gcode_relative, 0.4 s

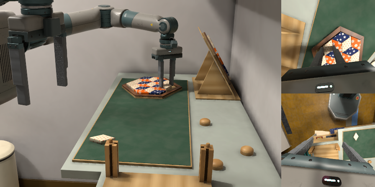R 475 -216 263, 0 0 -100, 0 100 0, 128. L 511 594 48, 0 0 -100, -71 -70 0, 40. Base. Camera 940 -812 500, -35 88 -32, 93 37 0

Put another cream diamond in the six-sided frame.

T2 G91 G1 X-0.4 Y-0.2 Z-1.9 A0.0 B0.0 C0.0 S29.8
